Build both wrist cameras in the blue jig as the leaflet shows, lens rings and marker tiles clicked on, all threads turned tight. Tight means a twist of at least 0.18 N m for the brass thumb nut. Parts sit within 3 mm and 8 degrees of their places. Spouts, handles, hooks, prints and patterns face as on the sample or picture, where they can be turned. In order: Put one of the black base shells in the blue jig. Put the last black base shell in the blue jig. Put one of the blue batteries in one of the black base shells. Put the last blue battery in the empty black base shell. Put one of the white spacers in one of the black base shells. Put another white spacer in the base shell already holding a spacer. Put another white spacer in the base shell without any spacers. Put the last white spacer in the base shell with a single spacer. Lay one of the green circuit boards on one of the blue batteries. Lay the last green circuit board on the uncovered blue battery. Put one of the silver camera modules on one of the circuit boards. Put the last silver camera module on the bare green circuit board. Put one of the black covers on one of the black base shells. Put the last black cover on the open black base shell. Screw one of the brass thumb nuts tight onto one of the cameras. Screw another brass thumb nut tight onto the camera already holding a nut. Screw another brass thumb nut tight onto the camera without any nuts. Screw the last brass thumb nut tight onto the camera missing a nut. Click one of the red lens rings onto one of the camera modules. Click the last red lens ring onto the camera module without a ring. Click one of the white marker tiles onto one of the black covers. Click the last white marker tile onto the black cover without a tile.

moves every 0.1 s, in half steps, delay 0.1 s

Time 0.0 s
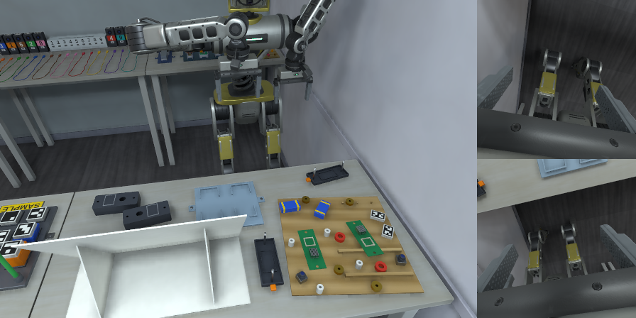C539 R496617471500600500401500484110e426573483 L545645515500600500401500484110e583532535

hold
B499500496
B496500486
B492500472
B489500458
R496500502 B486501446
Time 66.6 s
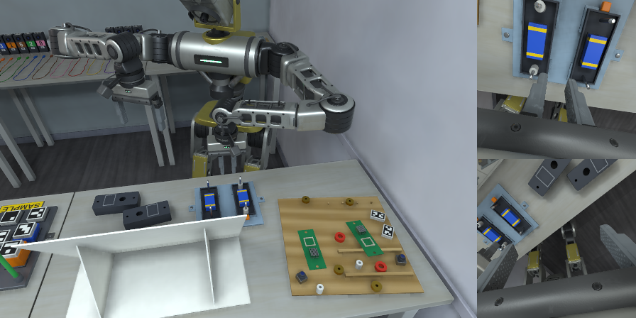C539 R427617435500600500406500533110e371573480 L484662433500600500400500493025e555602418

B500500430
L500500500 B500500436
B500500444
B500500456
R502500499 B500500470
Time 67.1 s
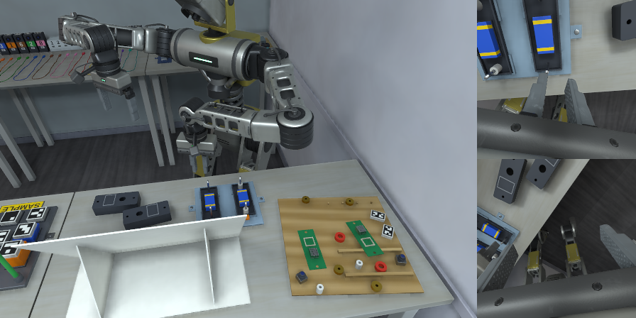C539 R408617451500600500417500555110e365573509 L463662436500600500402500518025e528602403

B500500485
R503500496 L502500499
hold
hold
hold
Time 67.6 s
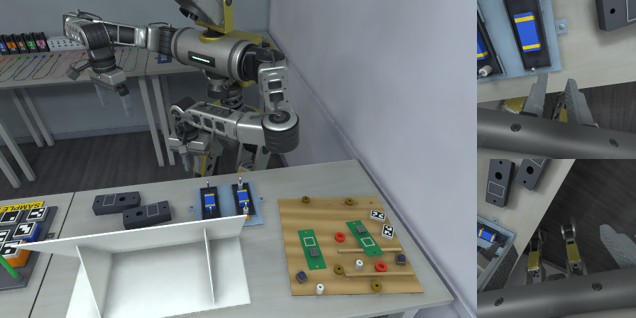C539 R404617455500600500420500560110e365573515 L459662437500600500403500524025e521602401

L510502493500500500503
L523502484
L543506470500498500500
L561508456
L579512443500496500500
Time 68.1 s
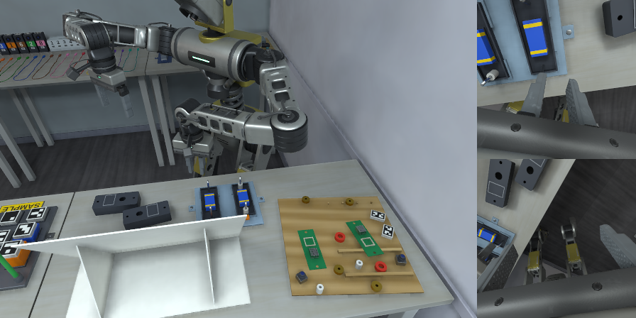C539 R404617455500600500420500560110e365573515 L464663433500600500403500523028e528602402

L591512432500496500500
L595512426500496500500
L594512424499496498500
L591514423499496498500
L590514421500496500500
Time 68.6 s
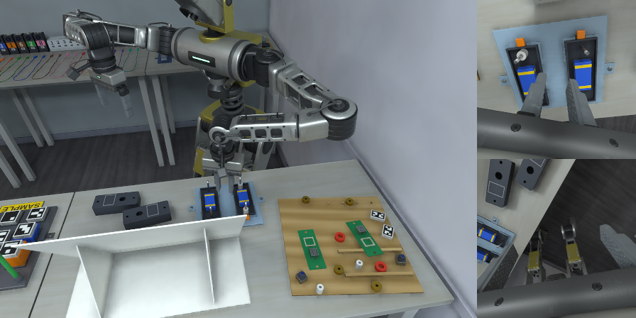C539 R404617455500600500420500560110e365573515 L487666415500600500402499520028e559600412

L589514419500496500500
L586514417499496498500
L582512414499496498500
L582512414500496500500
L581512412
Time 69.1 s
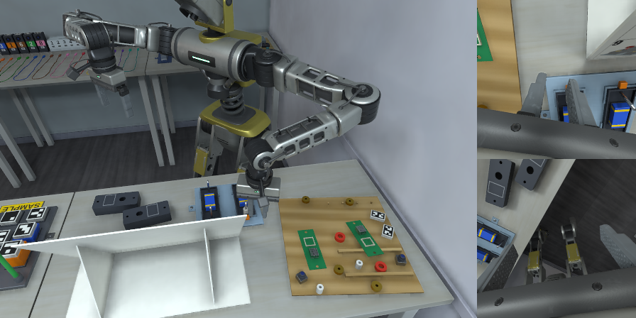C539 R404617455500600500420500560110e365573515 L511670393500600501401500516028e574597424

L578514410497496499500
L577514408499496498500
L573514405499496498500
L569514405
L566514409500496500500e466508468
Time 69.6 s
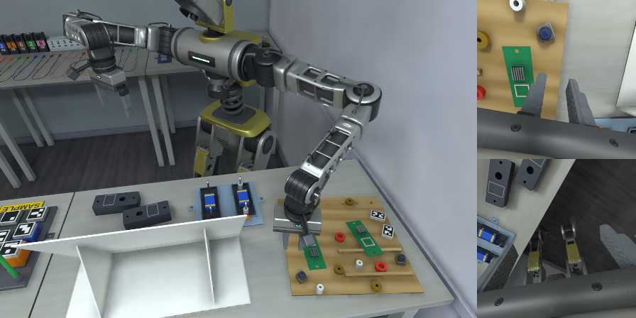C539 R404617455500600500420500560110e365573515 L532674369500600501401500512028e574598424

L555516423e463506467
L541518439497498499500
L522520464
L511520486
L503512496
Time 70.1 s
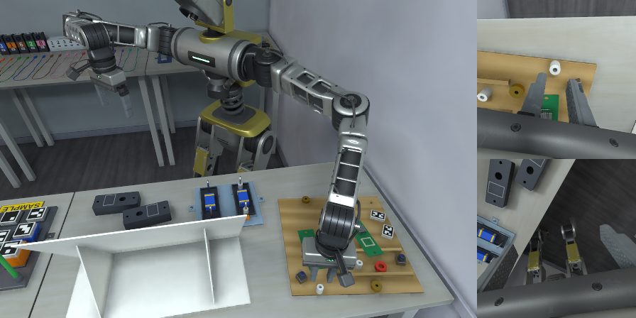C539 R404617455500600500420500560110e365573515 L545678351500600500400500510028e565600416

L499504498
hold
hold
L500508500
L500518500
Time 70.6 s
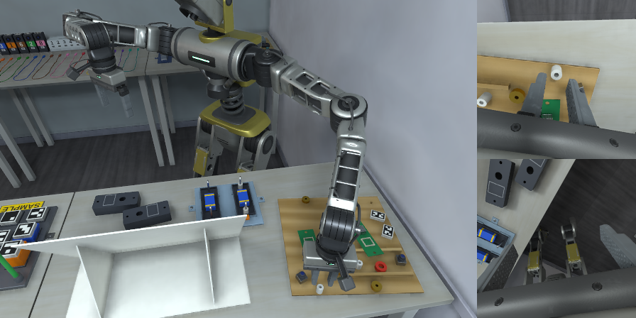C539 R404617455500600500420500560110e365573515 L546680350500600500401500510028e564601416

L500528500
L499534498
L500530500
L500520500
L500508500
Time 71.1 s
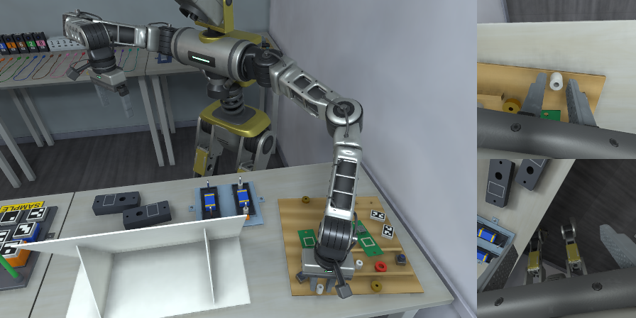C539 R404617455500600500420500560110e365573515 L546687350500600500401500510028e562603414

L498502501500498500479
hold
L500500500500500500500
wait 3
L500498500
L500490500
